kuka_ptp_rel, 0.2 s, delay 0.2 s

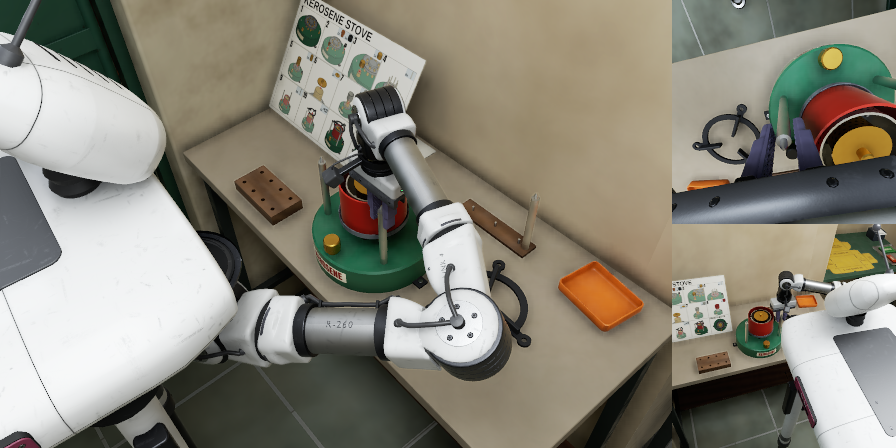R joints 56 102 -70 128 -69 98 -110, 587 61 985, 0 0 -100, -8 100 0, 22. Torso joints 580. Base. Camera 152 -546 1773, 34 59 -73, 82 -56 -8

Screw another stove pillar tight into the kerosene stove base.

PTP_REL {A1 -1.12, A2 -2.88, A3 1.44, A4 0.05, A5 -1.21, A6 2.95, A7 -17.91}
